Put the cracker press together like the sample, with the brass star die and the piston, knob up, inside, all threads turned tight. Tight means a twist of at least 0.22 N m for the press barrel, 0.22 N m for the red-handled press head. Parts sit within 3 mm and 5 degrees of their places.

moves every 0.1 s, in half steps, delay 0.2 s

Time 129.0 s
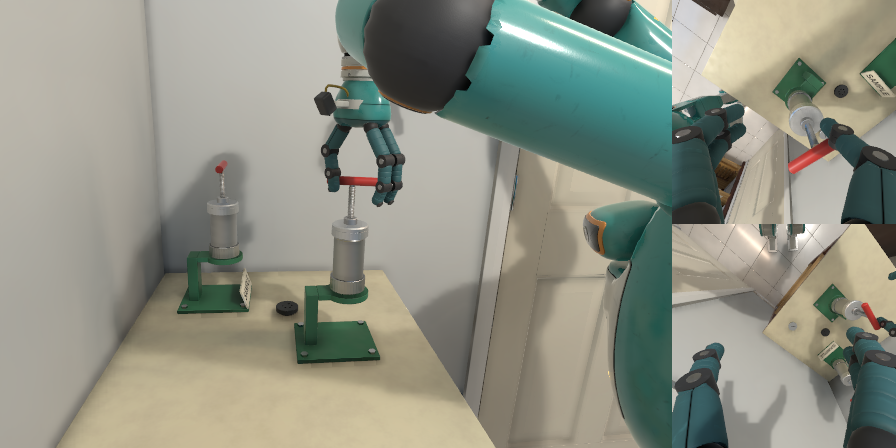C515 R545485454500600500436500423126t500425646i512574647m488574647e613457452 L509528405501600499432501573081t500548646i512450647m488450647e516487330

L565500519t500503499
L560500493
L543500478
L527500475t500498500e501492478
L513500485t500497501
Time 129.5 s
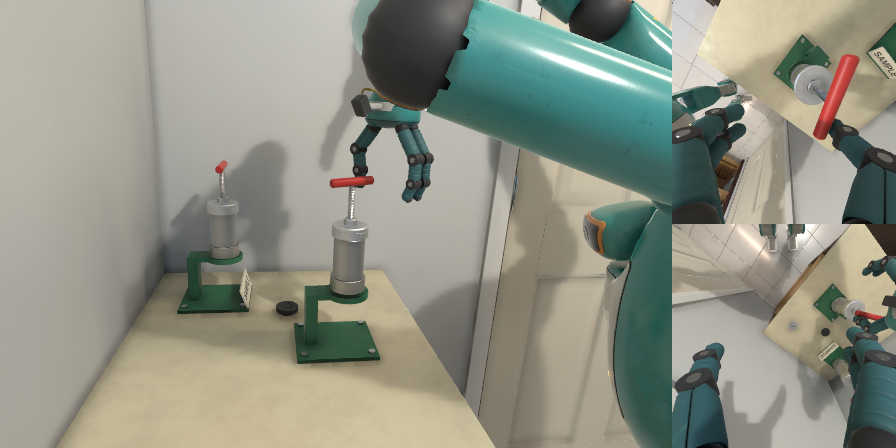C515 R545485454500600500436500423126t500425646i512574647m488574647e613457452 L522529412499600500432500573087t500554645i512450647m488450647e516487339

Lt500496501
hold
Lt500496501
Lt500496500
hold
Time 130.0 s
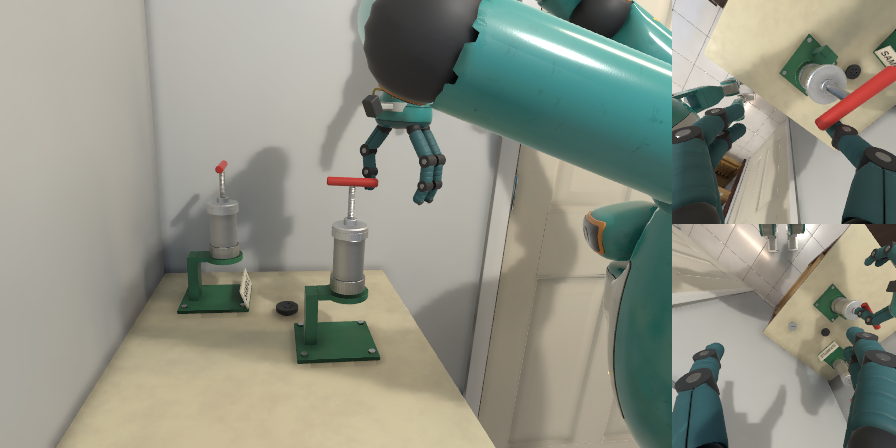C515 R545485454500600500436500423126t500425646i512574647m488574647e613457452 L524528409500600500432500573085t500552645i512450647m488450647e516486336

hold
hold
L503500480
L504500462
L490500448
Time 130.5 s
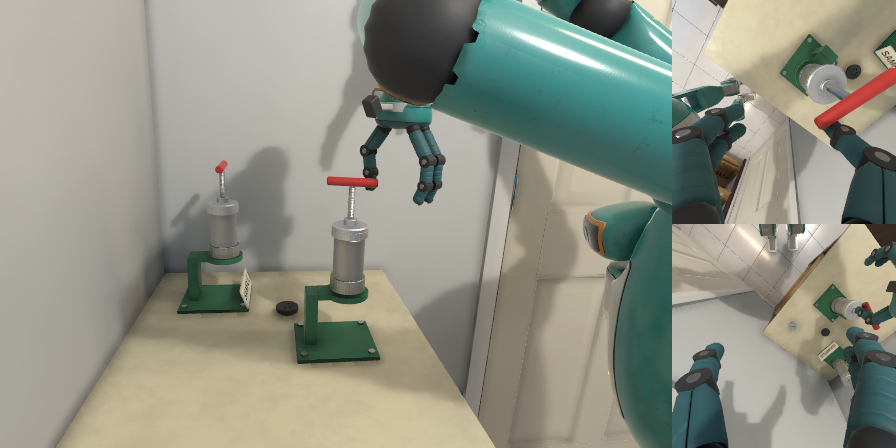C515 R545485454500600500436500423126t500425646i512574647m488574647e613457452 L525529409500600499432500573083t500551645i512450647m488450647e516486336

L472500445
L448502462
L431502485
L431502521t500501501
L448502550e496500552
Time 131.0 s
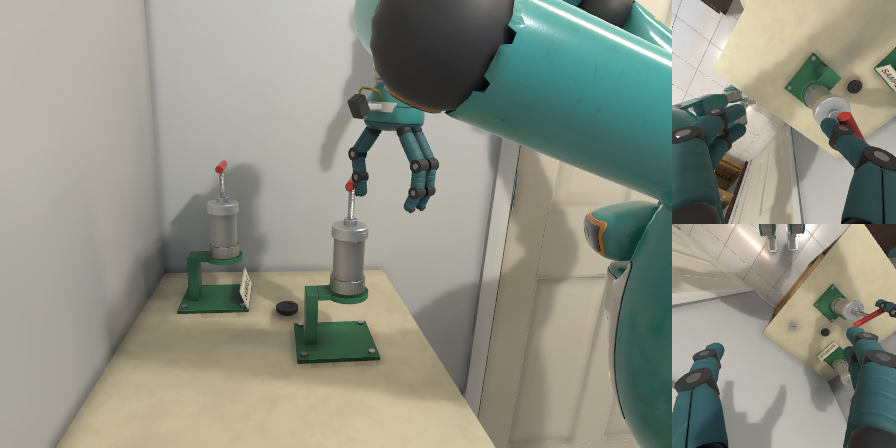C515 R545484453500600500436500423126t500425646i512574647m488574647e613457452 L518529398500600500432500574081t500548645i512450647m488450647e516487325

L483502569t500503500
L517500571t500504500
L550500552
L569500525t500504500
L569500485t500502499
